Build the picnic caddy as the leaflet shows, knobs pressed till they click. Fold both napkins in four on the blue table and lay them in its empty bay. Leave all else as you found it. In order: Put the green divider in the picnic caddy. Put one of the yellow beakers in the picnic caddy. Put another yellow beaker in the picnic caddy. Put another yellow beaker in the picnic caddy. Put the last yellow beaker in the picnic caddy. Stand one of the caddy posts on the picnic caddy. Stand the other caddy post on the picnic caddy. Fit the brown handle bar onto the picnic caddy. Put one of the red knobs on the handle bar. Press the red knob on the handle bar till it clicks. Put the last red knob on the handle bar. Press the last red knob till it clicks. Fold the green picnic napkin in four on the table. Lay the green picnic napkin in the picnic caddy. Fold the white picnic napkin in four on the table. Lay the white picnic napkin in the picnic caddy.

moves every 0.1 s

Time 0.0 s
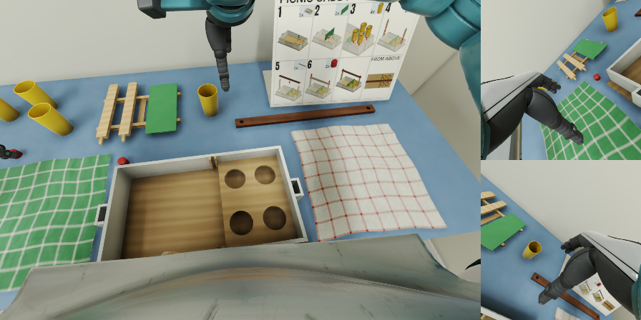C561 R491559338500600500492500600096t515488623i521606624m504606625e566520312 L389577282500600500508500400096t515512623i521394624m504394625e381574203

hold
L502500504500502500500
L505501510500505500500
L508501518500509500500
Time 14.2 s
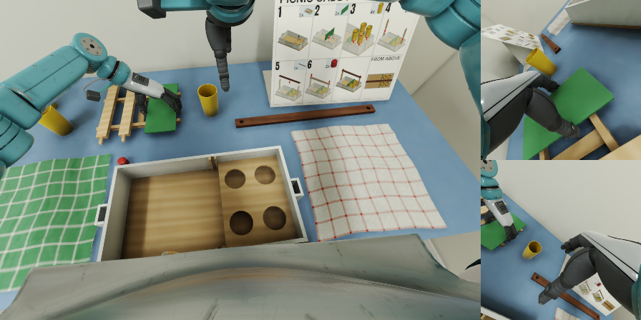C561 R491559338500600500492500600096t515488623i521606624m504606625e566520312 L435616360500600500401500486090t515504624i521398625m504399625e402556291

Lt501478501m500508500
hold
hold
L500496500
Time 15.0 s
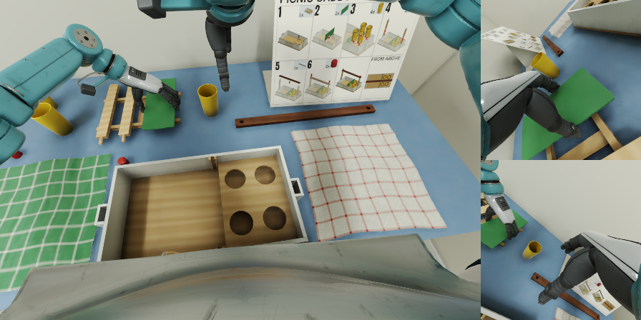C561 R491559338500600500492500600096t515488623i521606624m504606625e566520312 L435610360500600500401500486090t515504624i521399625m504400625e400554291

L501481498
L501481498
L501481498
L501482497
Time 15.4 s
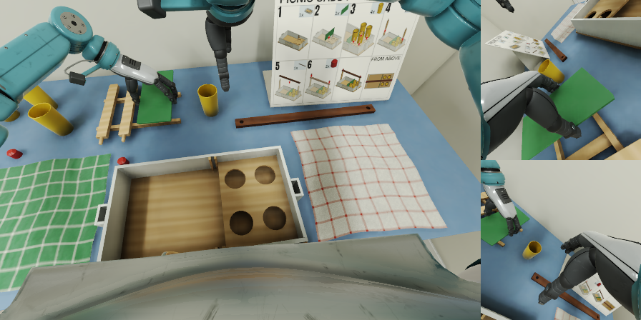C561 R491559338500600500492500600096t515488623i521606624m504606625e566520312 L435602359500600500401500486090t515504624i521399625m504400625e397550290

L502484497
L501488499
L501492499
L500496499
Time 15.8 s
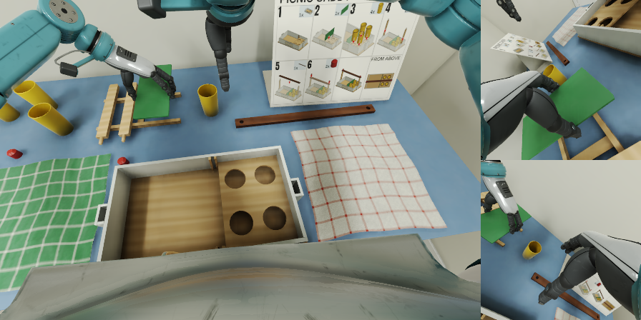C561 R491559338500600500492500600096t515488623i521606624m504606625e566520312 L436597358500600500401500486090t515504624i521399625m504400625e396548289

L500498500
hold
hold
L502494497
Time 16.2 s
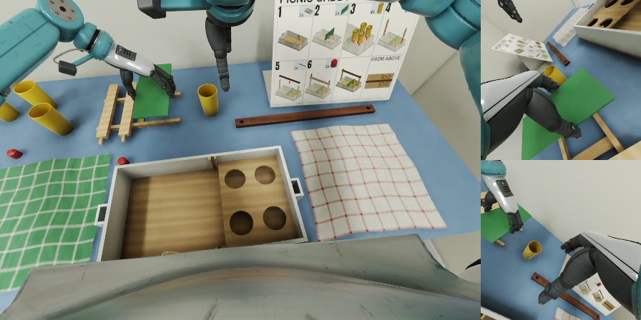C561 R491559338500600500492500600096t515488623i521606624m504606625e566520312 L436596358500600500401500486090t515504624i521399625m504400625e396548289

L504489495
L504486495500501499500e495492498
L504486495
L504487495
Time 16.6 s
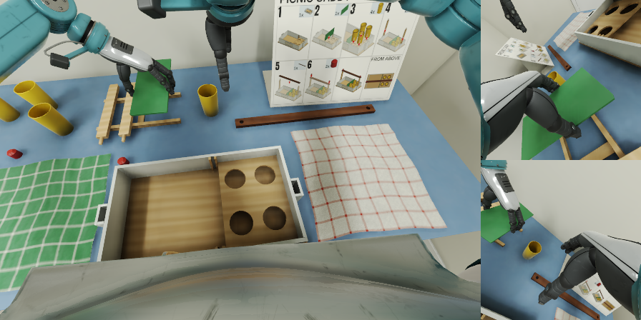C561 R491559338500600500492500600096t515488623i521606624m504606625e566520312 L438591355501600500401501487090t515504624i521399625m504400625e394546288

L504488495
L502492497
hold
hold
B499500500
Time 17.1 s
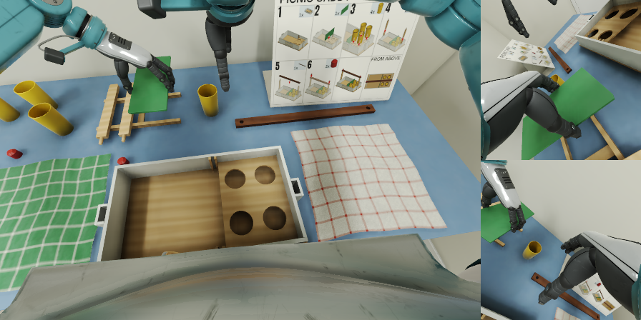C561 R491559338500600500492500600096t515488623i521606624m504606625e566520312 L439588354501600500401501487090t515504624i521399625m504400625e393544288

B492503500
B478507501
B463512501
B454515501
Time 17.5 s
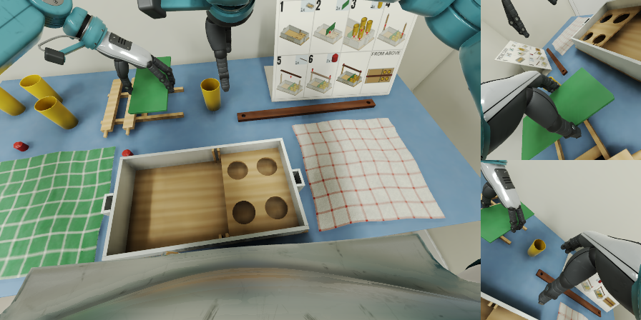C561 R491559338500600500492500600096t515488623i521606624m504606625e566520312 L438588354501600500401501487090t515504624i521399625m504400625e393544287

B450516501
B452515502
B460513502
B473509501
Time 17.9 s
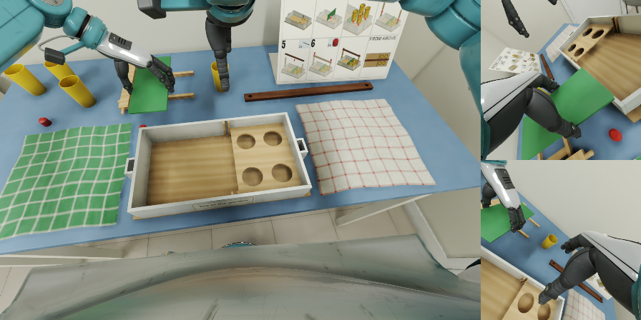C561 R491559338500600500492500600096t515488623i521606624m504606625e566520313 L439588355501600500401501487090t515504624i521399625m504400625e393545288

B488504500
hold
L501501502
hold
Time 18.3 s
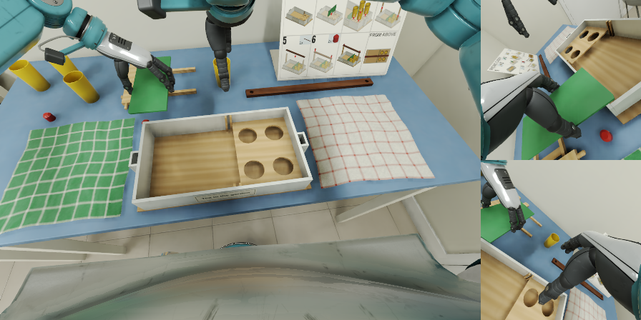C561 R491559338500600500492500600096t515488623i521606624m504606625e566520312 L439588354501600500401501487090t515504624i521399625m504400625e392545287

hold
hold
hold
hold
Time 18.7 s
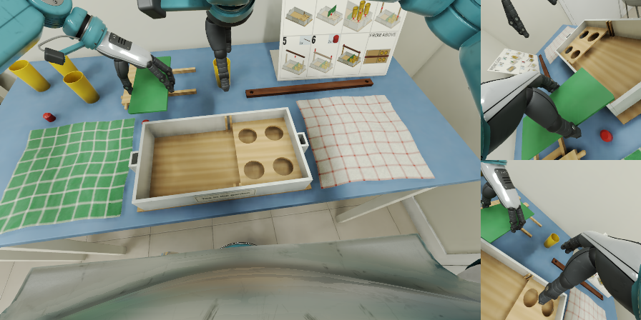C561 R491559338500600500492500600096t515488623i521606624m504606625e566520312 L439588354501600500401501487090t515504624i521399625m504400625e393545288

hold
hold
R499501498499501501500
R498504495496502503500e501500500
R496507491492503506500e504497499
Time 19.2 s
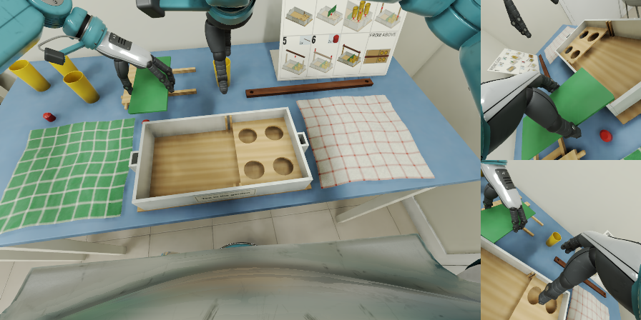C561 R491560336497600496494504600096t515488623i521606624m504606625e566520312 L439588354501600500401501487090t515504624i521399625m504400625e393545288

R495509486489505509500e506497499
R493511481485507512500e509495498
R492512477481510514500e508496498
R491510473478514515500e511494497
